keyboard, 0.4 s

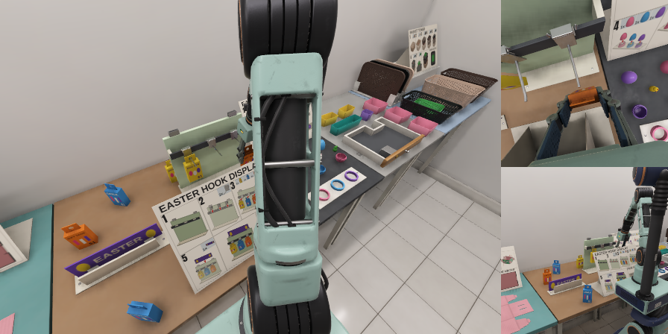R -8 521 601, -13 97 19, 83 0 55, 54. Base. Camera 694, 0 70 72, 100 0 0

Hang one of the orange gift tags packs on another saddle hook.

> w3 x6
